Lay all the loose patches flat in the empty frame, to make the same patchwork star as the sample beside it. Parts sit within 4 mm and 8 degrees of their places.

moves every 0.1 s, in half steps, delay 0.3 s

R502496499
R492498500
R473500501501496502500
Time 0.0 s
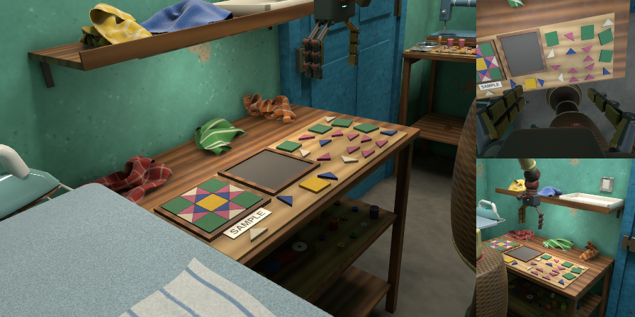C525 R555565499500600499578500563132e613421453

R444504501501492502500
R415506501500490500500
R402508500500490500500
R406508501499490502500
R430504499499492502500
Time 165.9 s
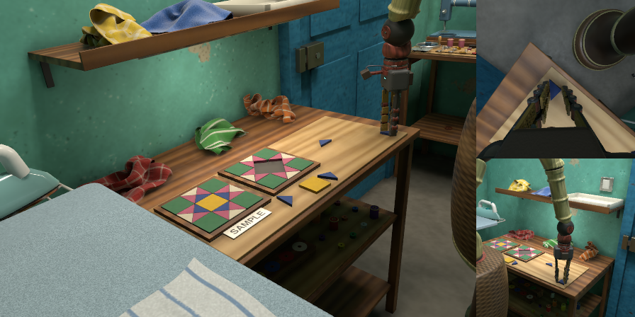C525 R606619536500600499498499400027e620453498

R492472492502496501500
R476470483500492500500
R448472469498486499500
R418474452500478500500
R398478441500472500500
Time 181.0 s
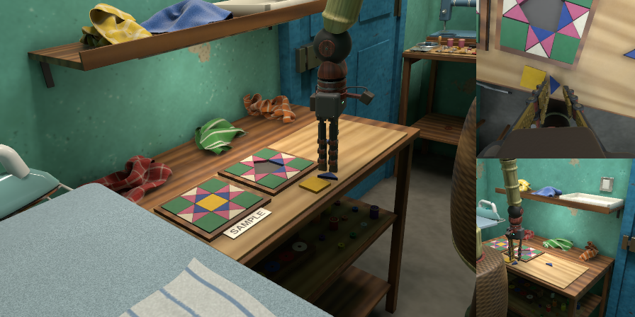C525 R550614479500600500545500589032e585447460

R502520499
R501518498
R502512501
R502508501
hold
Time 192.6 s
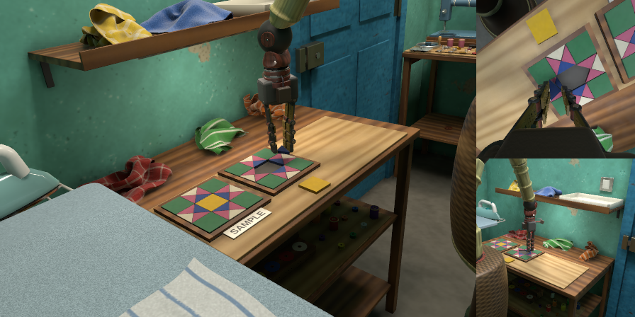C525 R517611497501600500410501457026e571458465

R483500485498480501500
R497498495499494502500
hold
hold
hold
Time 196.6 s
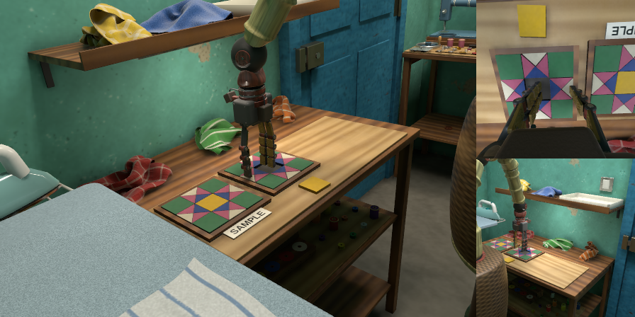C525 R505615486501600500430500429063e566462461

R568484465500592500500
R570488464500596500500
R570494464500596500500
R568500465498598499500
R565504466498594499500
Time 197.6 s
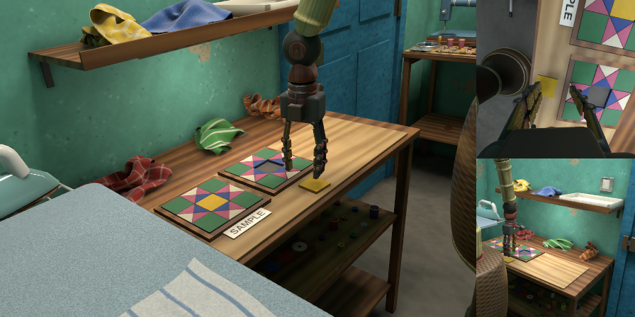C525 R535613470500600500422500563063e579449453

R502498499500502500500
hold
hold
hold
R502506501
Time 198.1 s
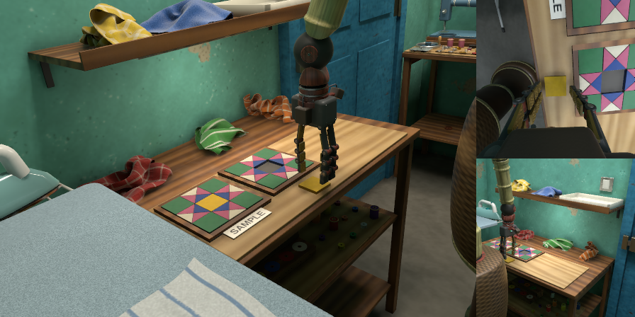C525 R538614468500600500433501575063e579449453

R502516501
R502522501
R502520501
R504512501
R504506499
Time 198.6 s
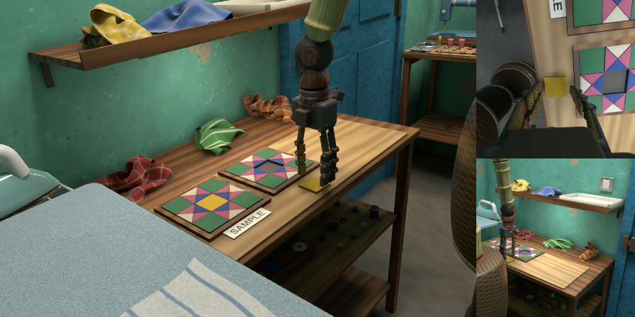C525 R538616468500600499433501574063e577451453

R502502499
hold
hold
hold
hold
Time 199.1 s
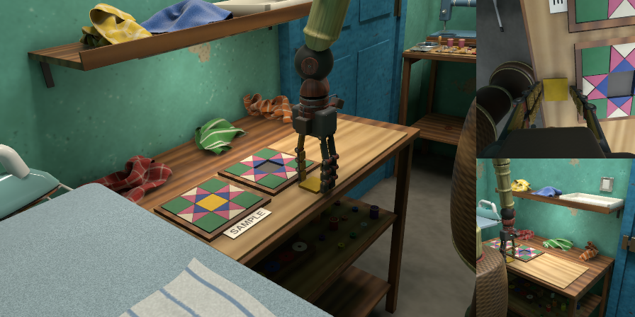C525 R538620469500600499433501574063e576453454

R502496501500498500487
hold
hold
hold
hold
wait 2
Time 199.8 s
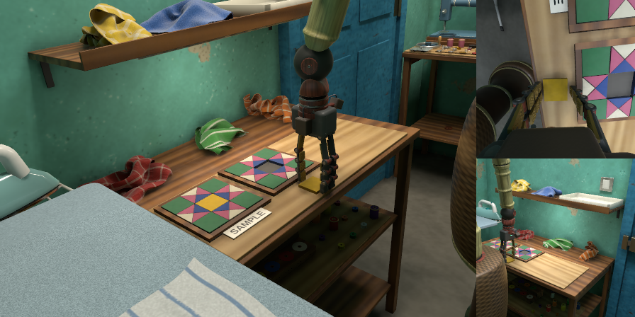C525 R538620469500600499433501574063e576453454

hold
R502490499
R504480499500500500494
R496472505
R487468517
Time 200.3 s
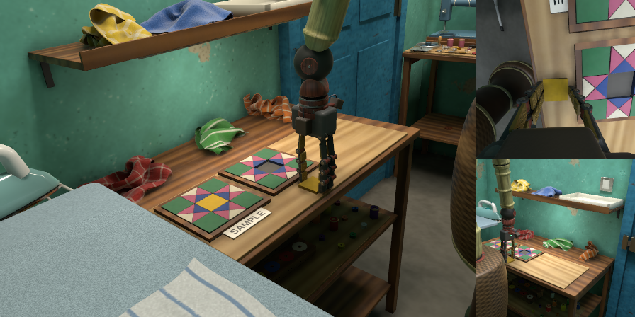C525 R538619469500600499433501574055e576453454

R468468535500498500500
R448470554500496500500
R437480563500496500500
R434490567500494500500
R439498564
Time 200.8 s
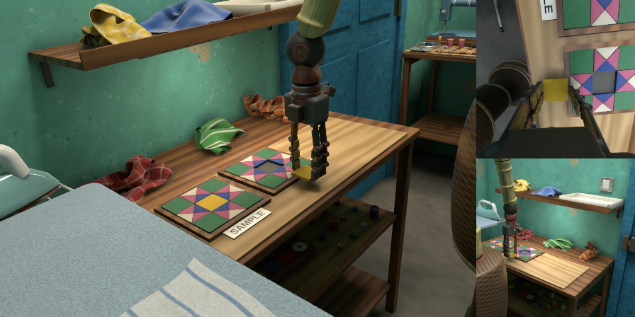C525 R531612476501600499431501573054e577451456

R445502557501496502500
R456504546501496502500
R473504530
R486500515
R499498504
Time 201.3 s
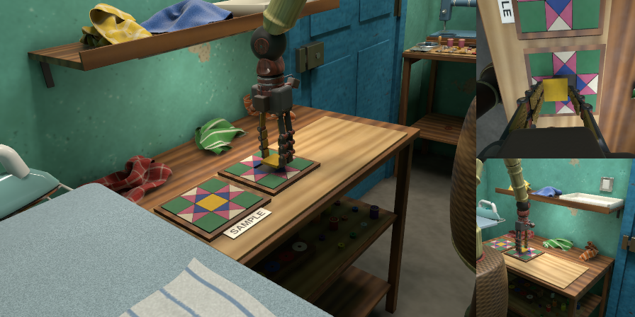C525 R515612492501600498428502570054e571459464

R502496501
hold
hold
hold
R502504499
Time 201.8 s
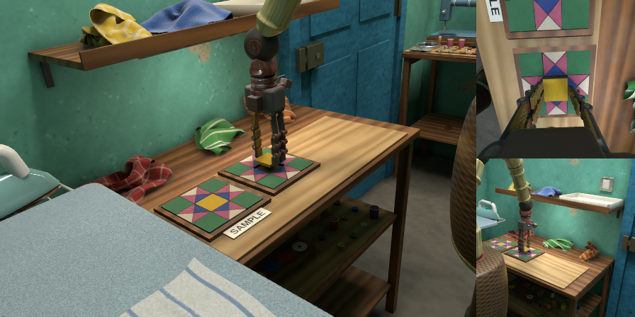C525 R513613494501600499428501570054e570460465

R502510499
R502512499
R502510501
R502508501
R502506499
hold
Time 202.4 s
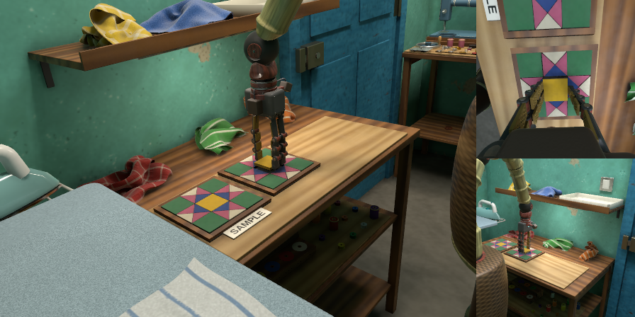C525 R512616494501600499428501570054e569462466

R502498499502498501500
R502496501
hold
hold
R502496499500500500540
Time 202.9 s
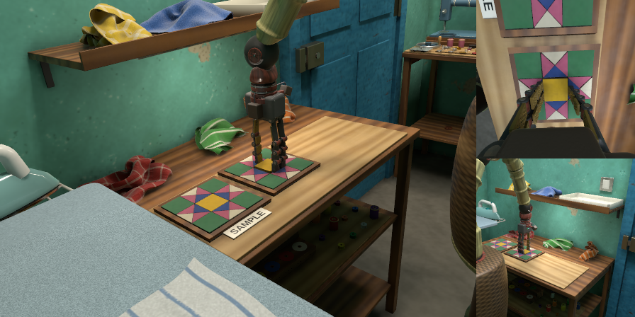C525 R512617494501600500428501569054e568463466

R502496499499500502540
R502496499499500502540
R504496501500500500540
R504496501500500500540
R502496501500500500540
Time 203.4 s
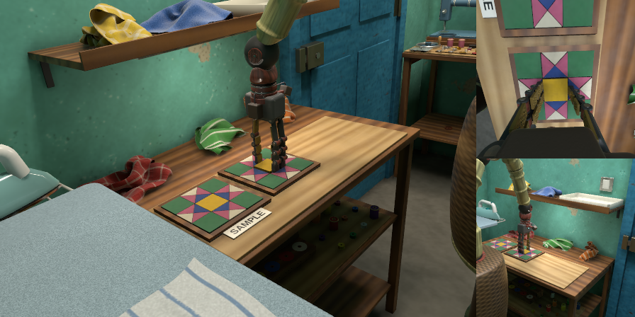C525 R512617494500600499428500569055e568463466

R502496499500500500540
R502496499500500500540
R502496499500500500540
R502496501500500500539
hold
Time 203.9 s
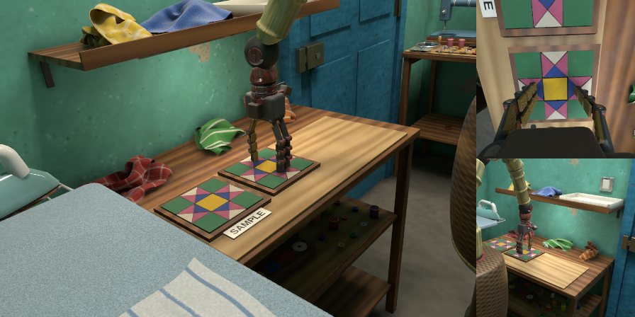C525 R512617494500600499428501569093e568463466

hold
hold
hold
R502490499
R502480499
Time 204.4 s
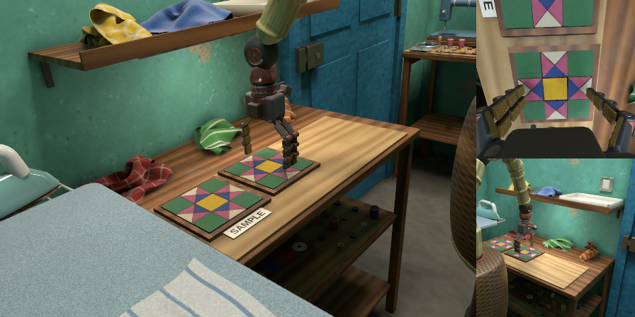C525 R512617494501600499428501569132e568463466

R507468498
R512460495
R519440491
R528412487
R531396484
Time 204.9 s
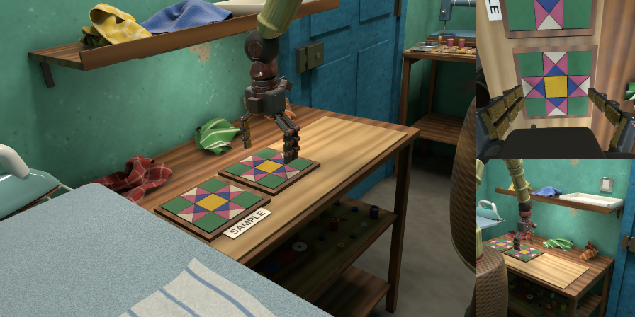C525 R513612494500600500428501569132e571459465

R531400484
R526422489
R516448494
R509472496
hold
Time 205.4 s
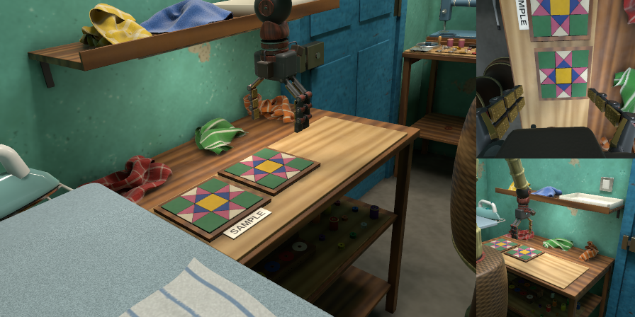C525 R520588490500600500428500569132e584441458

hold
hold
hold
hold
hold
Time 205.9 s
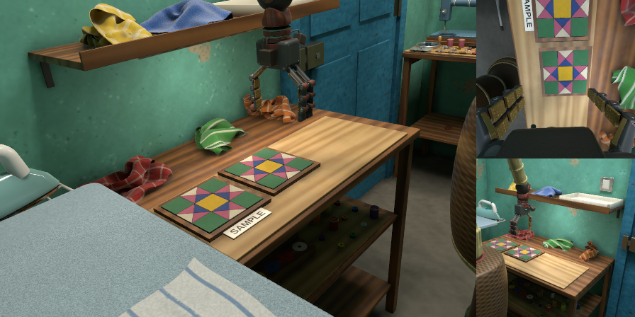C525 R521585489500600499428501569132e586439457

hold
hold
hold
hold
hold
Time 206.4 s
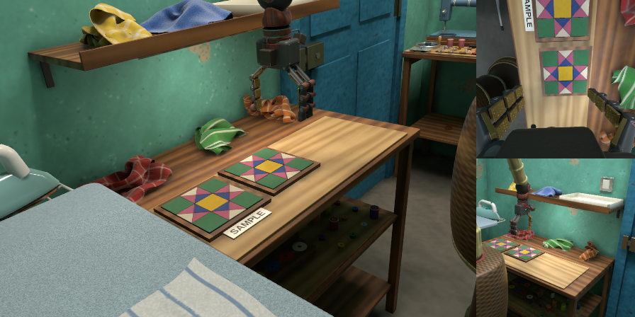C525 R521585489501600499428501569132e586439457

hold
hold
hold
hold
hold
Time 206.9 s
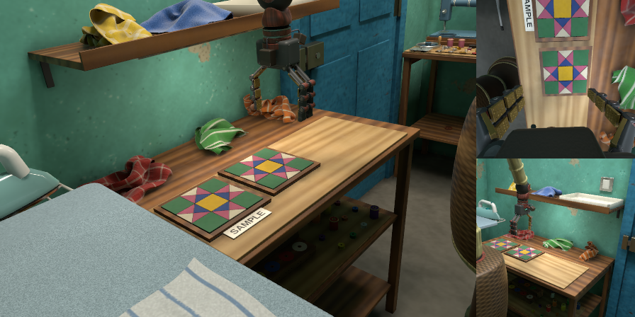C525 R521585489501600499428501569132e586439457

done
